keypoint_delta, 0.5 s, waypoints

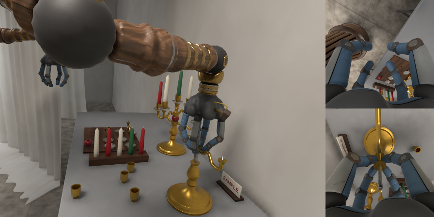R 147 266 612, -1 100 0, -89 -1 46, 28, tips 0 -23 179, 23 0 179, 0 24 178, -24 0 179. L -630 209 1193, 0 100 0, -5 0 100, 59, tips 0 40 179, 39 0 179, 0 -39 179, -39 0 179. Camera 468, 3 24 97, 99 -11 0

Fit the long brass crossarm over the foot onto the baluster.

R499505500485500504514501495t500517490i473501484m500474483r527500485 L499500500501500496501500505t500501500i500500500m500500500r500500500
